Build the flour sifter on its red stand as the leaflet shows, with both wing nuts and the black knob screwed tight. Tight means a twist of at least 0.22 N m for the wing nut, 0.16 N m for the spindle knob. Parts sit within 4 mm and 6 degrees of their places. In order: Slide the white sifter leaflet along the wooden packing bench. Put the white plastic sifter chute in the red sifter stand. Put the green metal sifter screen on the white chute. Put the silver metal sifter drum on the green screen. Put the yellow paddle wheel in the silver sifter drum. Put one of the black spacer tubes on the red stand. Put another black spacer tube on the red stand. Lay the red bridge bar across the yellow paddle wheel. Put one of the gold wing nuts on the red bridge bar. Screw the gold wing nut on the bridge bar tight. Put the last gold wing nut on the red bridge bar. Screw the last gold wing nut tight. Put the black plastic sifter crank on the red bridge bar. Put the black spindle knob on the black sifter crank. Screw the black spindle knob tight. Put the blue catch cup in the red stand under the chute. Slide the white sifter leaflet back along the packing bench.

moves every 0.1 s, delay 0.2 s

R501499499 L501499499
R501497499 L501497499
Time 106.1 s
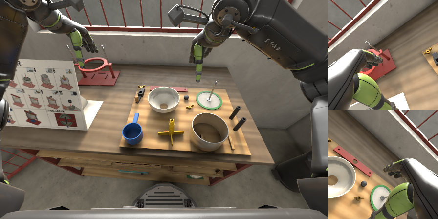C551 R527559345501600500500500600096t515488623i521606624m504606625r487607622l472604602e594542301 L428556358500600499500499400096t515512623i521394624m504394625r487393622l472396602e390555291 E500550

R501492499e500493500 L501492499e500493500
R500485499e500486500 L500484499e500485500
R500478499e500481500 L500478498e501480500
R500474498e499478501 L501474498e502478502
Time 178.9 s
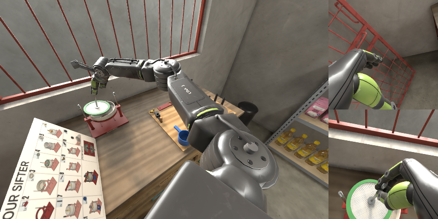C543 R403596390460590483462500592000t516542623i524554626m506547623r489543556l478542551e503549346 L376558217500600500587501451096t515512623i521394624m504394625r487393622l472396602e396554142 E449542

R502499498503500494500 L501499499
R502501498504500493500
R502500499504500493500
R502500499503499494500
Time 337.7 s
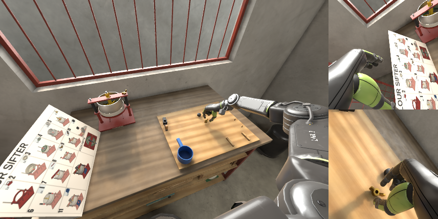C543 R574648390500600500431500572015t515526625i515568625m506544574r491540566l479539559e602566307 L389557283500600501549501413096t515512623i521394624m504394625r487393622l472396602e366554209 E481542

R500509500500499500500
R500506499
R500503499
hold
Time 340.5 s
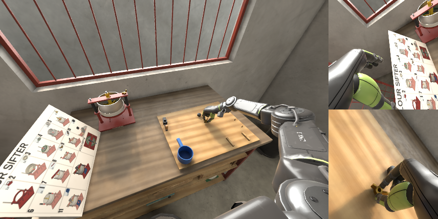C543 R574654391500600500430500571002t515535624i515561626m506544569r490540561l479540555e598571310 L389557283500600500549501413096t515512623i521394624m504394625r487393622l472396602e366554209 E481542

R501499498
R501491498m500500497r500501498l500501498
R501480499500501500500e507486497
R503472499501507500500t501508497i501492497m500500497r499501499l500501498e513477493
R506469498500515500500t501505498i501495498m500500499r499502499l500501499e516474490
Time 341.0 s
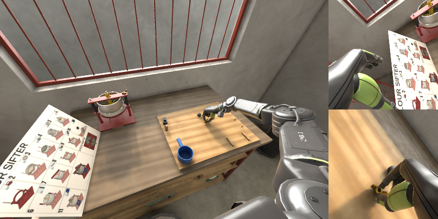C543 R574651391500600500430500571002t515535624i515560626m507544565r491540558l479540553e600569309 L389557283500600500549500413096t515512623i521394624m504394625r487393622l472396602e366554209 E481542

R509471498500521500500i501495499m500500501r499501500l500500501e515474490
R510473498500524500500t501507498i501494498r500501501e512473490 Le501500501
R510475498500526500500t500508498i501492498
R510476498500526500500t500509498i501490497m500500499r500501500l500501500
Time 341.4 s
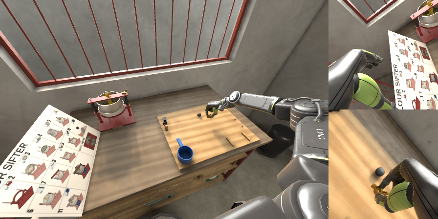C543 R577640391500600500448500586003t515535624i516561626m507544564r490542557l478541552e606557304 L389557283500600501549501413096t515512623i521394624m504394625r487393622l472396602e366554209 E481542

R510477498500526500500t501511497i502489497r500501499l500501499e508488491
R511476498500527500500t501512496i502488496m500501498r500501498e509498490
R512475499500529500500e508502491 Le501499500
R512474499501529500500l501500499e505500494
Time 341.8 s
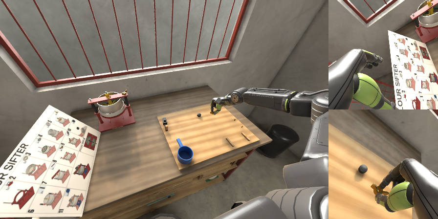C543 R581631390500600501479499598002t515535624i516561625m507544564r490543558l478542552e609551301 L389558283500600500549501413096t515512623i521394624m504394625r487393622l472396602e366554210 E481542

R512475499501528500500
R511475499500528500500
R511475499500528500500
R511475499500528500500
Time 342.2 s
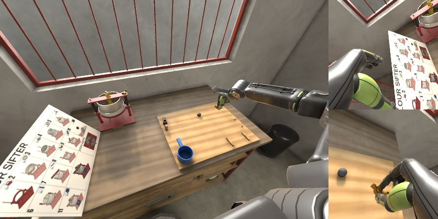C543 R586621390500600502521499598002t515535624i516560625m507545563r490543556l478542551e612551298 L389557283500600500549501413096t515512623i521394624m504394625r487393622l472396602e366554210 E481542

R511475498500528500500
R511474498500528500500
R511475498499528500500e488487511
R511475498499528500500
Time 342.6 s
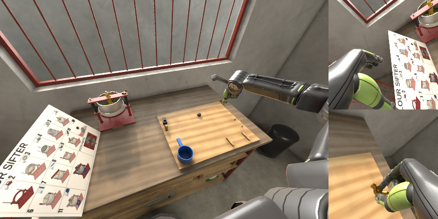C543 R592609389499600502563499578002t515535624i516560625m507545563r490543556l478542551e609548300 L389557283500600500549501413096t515512623i521394624m504394625r487393622l472396602e366554209 E481542

R511475498500528499500
R511476498500528500500
R510477498500525500500
R508482498499520500500
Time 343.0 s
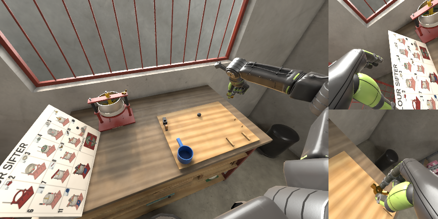C543 R597599389500600502589499545002t515535624i516560625m507545563r490543556l478542551e603543306 L389557283500600500549501413096t515512623i521394624m504394625r487393622l472396602e366554209 E481542

R505488498499513500500t501509497i501490497
Rt501506498i501494498
Rt501505499i501495499m500499501r500499501l500500501
R500499499m500499502r500499502l500499502
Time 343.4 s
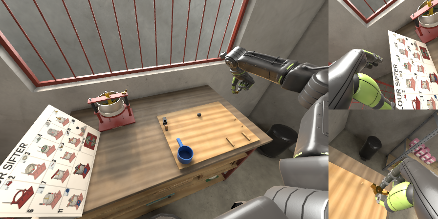C543 R600593388500600502598500521003t515535624i515560625m507545563r490543556l478542551e600541309 L389557283500600500549501413096t515512623i521394624m504394625r487393622l472396602e366554209 E481542

Rm500499503
Rr500500502 B500501502
B501502508
B503505518
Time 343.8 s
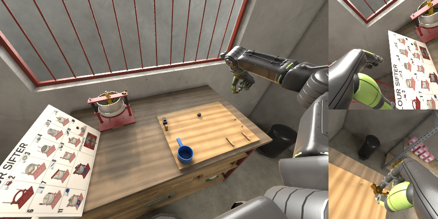C543 R600593388500600501598500521003t515535624i516561626m507544565r490542558l478541553e599541309 L389557283500600500549501413096t515512623i521394624m504394625r487393622l472396602e366554209 E481542

B504509530
B505512540
B506514549
B507516556
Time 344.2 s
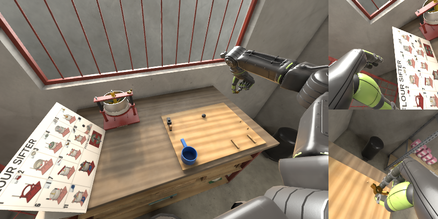C543 R599593388500600501598500521003t515535624i516561626m507544566r490542559l478541553e596541311 L388557283499600500549501413096t515512623i521394624m504394625r487393622l472396602e364554207 E481542

B507519564
B507521569
B508522575
B509522578
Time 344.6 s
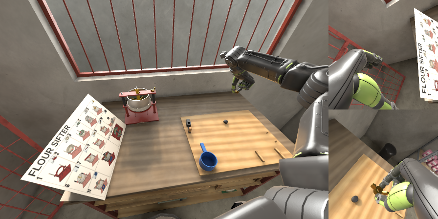C543 R599593388500600501598500521003t515535624i516561626m507544566r490542559l478541553e595541311 L389557282500600500549500413096t515512623i521394624m504394625r487393622l472396602e365553205 E481542

B509523581
B509524580
B509524578
B509523577
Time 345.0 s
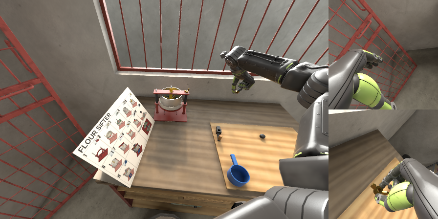C543 R599593388500600501598500521003t515535624i516561626m507544566r490542559l478541553e595541311 L389557282500600500549500413096t515512623i521394624m504394625r487393622l472396602e365553205 E481542

B508521573
R501498498501500500500 B507520568
B507518562
B506515554
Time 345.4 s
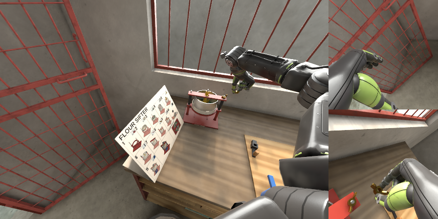C543 R600593388500600501598499521003t515535624i516561626m507544566r490542559l478541553e597541311 L389557282500600500549500413096t515512623i521394624m504394625r487393622l472396602e366553205 E481542

B506513546
B505510536
B503507525
B502505515
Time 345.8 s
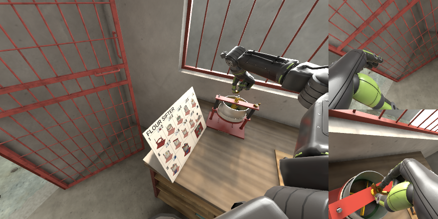C543 R600592388500600502598499521003t515535624i516561626m507544566r490542559l478541553e600541309 L389557282500600501549501413096t515512623i521394624m504394625r487393622l472396602e366553209 E481542

hold
hold
hold
hold
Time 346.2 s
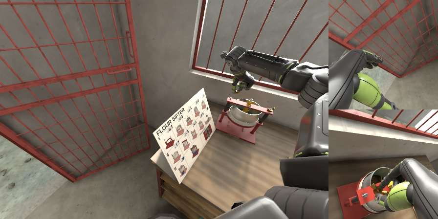C543 R600592388501600502598499521003t515535624i516561626m507544566r490542559l478541553e600541309 L389557282500600501549501413096t515512623i521394624m504394625r487393622l472396602e367554209 E481542

hold
hold
hold
hold
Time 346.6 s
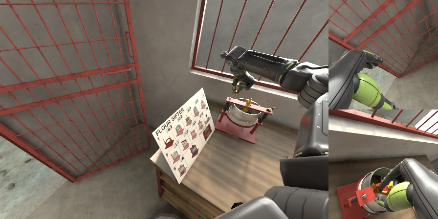C543 R600593388500600502598499521003t515535624i516561626m507544566r490542559l478541553e600541309 L389557283500600500549501413096t515512623i521394624m504394625r487393622l472396602e366554209 E481542

hold
E489500
E465500
E432500
E400500
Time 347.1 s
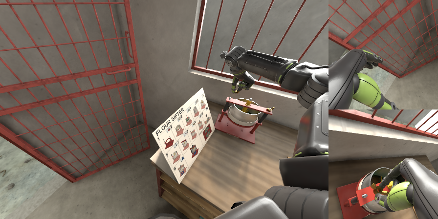C543 R598593389500600502598499522003t515535624i516561626m507544566r490542559l478541553e599541310 L388557282500600500549501413096t515512623i521394624m504394625r487393622l472396602e366554208 E480542

E374500
E359500
E357500
E368500
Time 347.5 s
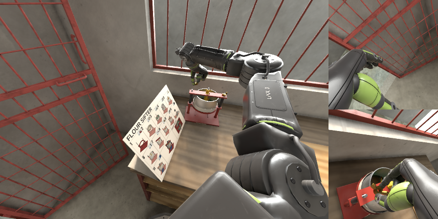C543 R534593414500600502583499555003t515535624i516561626m507544566r490542559l478541553e563541340 L376557239500600500577501436096t515512623i521394624m504394625r487393622l472396602e382554162 E460542

E393500
E427500
hold
hold
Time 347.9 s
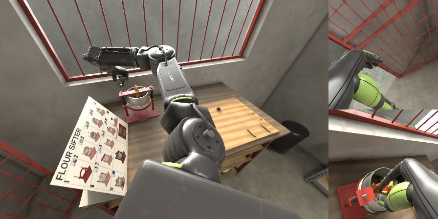C543 R426593403499600501540499592003t515535624i516561626m507544566r490542559l478541553e491541357 L390557170499600500599501489096t515512623i521394624m504394625r487393622l472396602e436554109 E426542

hold
hold
hold
hold
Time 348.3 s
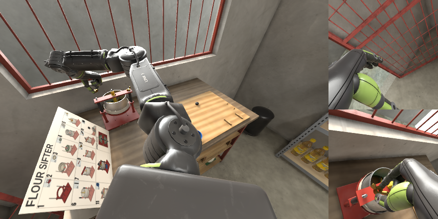C543 R403593391498600501527499596003t515535624i516561626m507544566r490542559l478541553e474541355 L398557156499600500600501502096t515512623i521394624m504394625r487393622l472396602e453554101 E419542

hold
R498512496
R495523493500499500500
R496518494
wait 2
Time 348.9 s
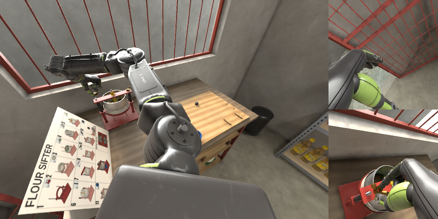C543 R402599390499600501526499597003t515535624i516561626m507544566r490542559l478541553e472543354 L399557156499600500600501502096t515512623i521394624m504394625r487393622l472396602e453554101 E419542

hold
hold
hold
R500501500501499500500
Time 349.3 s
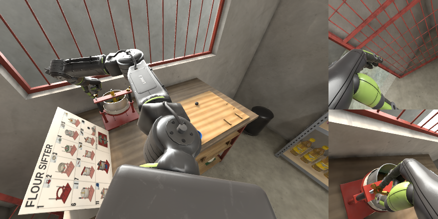C543 R402599390498600501526499597003t515535624i516561626m507544566r490542559l478541553e472543354 L399557156499600500600501502096t515512623i521394624m504394625r487393622l472396602e453554101 E419542

R499503501502499501500
R500503501
hold
hold
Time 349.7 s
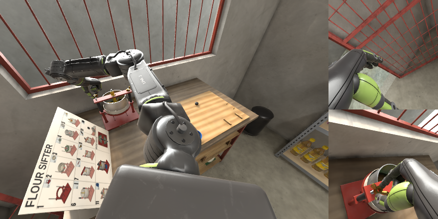C543 R401600390498600503525498597003t515535624i516561626m507544566r490542559l478541553e472544354 L399557156499600500600501502096t515512623i521394624m504394625r487393622l472396602e453554101 E419542

hold
R501499500
R501500500
R501501500
R501501499
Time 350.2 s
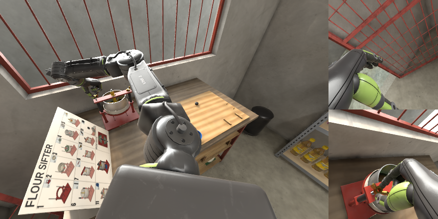C543 R401601390498600503525498597003t515535624i516561626m507544566r490542559l478541553e472544354 L399557156499600500600501502096t515512623i521394624m504394625r487393622l472396602e453554101 E419542

R501501499
R501502499
R501503500
R501503500
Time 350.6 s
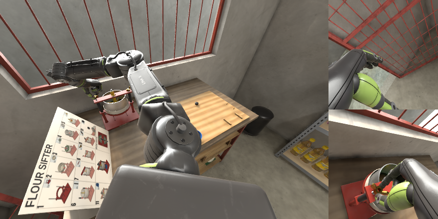C543 R401602390498600503525498597003t515535624i516561626m507544566r490542559l478541553e472545354 L399557156499600500600501502096t515512623i521394624m504394625r487393622l472396602e453554101 E419542

R501503499
R501504499
R501503499
R501501500
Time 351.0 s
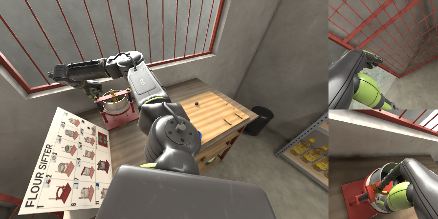C543 R401604390498600503525498597003t515535624i516561626m507544566r490542559l478541553e472545354 L399557156499600500600501502096t515512623i521394624m504394625r487393622l472396602e453554101 E419542

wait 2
R501500500t501503499i500497499
Rt500501500i500501500
Rt500498500i500502500
Rt500496500i500504500
Rt500489500i499510500m500500502r500499502l500500502
Rt500483500i499515500r500498503l500499504
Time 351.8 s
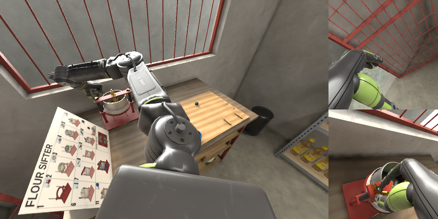C543 R401605390498600503525498597006t515532625i516563626m507544566r490542559l478541553e472546355 L399557156499600500600501502096t515512623i521394624m504394625r487393622l472396602e453554102 E419542

Ri500511500m500500502r500498504
Rt500492500m500500506l501499504
Rt500498500r500500502
Rr500500502
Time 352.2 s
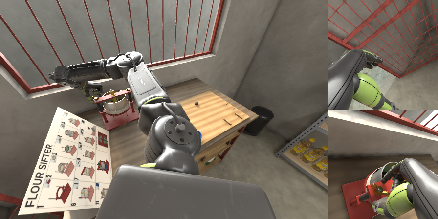C543 R401605390498600503525498597029t515517625i515577626m507544569r490540563l478540557e472546354 L399557156499600500600501502096t515512623i521394624m504394625r487393622l472396602e453554101 E419542

Rm499500502r500500502l500500501
Rr500500502
R507497497500500499500
R517496494498500498500
R520495487497500498500
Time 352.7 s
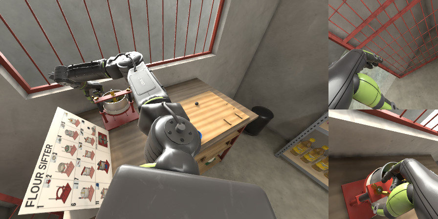C543 R401605390498600503525498597029t515516625i515577626m506544574r490540566l478539559e472546355 L399557156499600500600501502096t515512623i521394624m504394625r487393622l472396602e453554101 E419542

R515497476
R503498469e500494499
R491499469
R480499479
